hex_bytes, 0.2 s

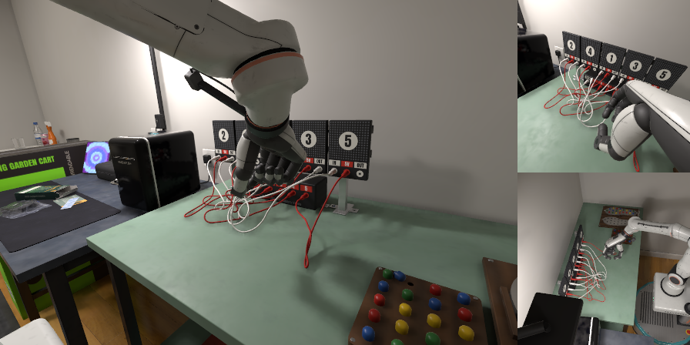R -34 183 499, -35 91 22, 47 -3 88, 4, tips 24 49 154, 26 86 157, 9 62 105, -14 57 94, -30 55 84. Base. Camera 1097, -2 28 96, 100 6 0

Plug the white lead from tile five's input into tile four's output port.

7DC7C98138597FF7C2F94800800800800800800800800800800800800800800800800800800
